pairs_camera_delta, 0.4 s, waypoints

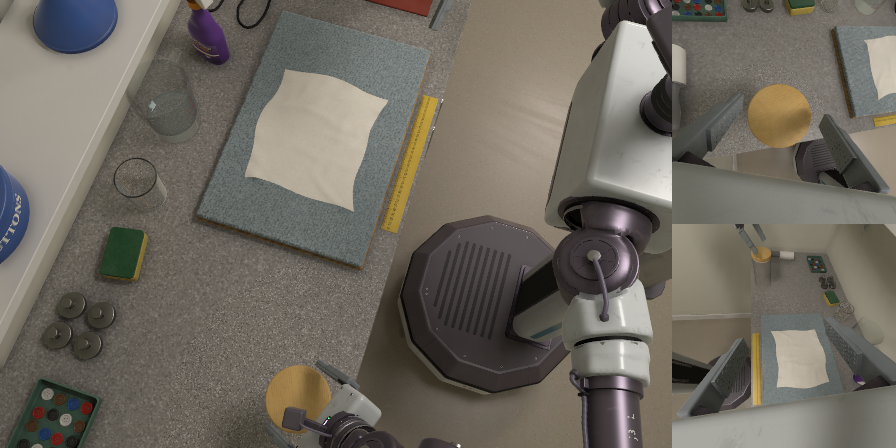R 94 -317 882, -40 85 35, -92 -34 -21, 104. L -52 256 884, -48 -11 87, 62 -75 24, 104. Camera 2045, 0 -31 -95

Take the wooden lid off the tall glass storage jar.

R: position x=+0 y=+0 z=+0 rotation rx=+0.0 ry=-0.1 rz=+0.0 | L: position x=-4 y=+10 z=+34 rotation rx=+0.0 ry=-0.1 rz=+0.0
